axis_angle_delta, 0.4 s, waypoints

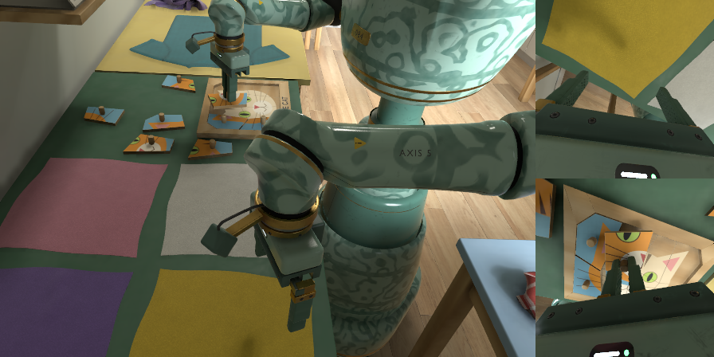R 336 -225 818, 0 0 -100, 19 -98 0, 12. L 437 351 864, -1 0 -100, 0 -100 0, 110. Base. Camera 581 631 1307, -30 -70 -65, -94 35 5

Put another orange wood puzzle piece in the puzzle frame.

right position: -5.6 1.0 -0.9; rotation: 0.00 1.00 0.08 0.3; gripper: 0.7
left position: 0.0 0.0 0.0
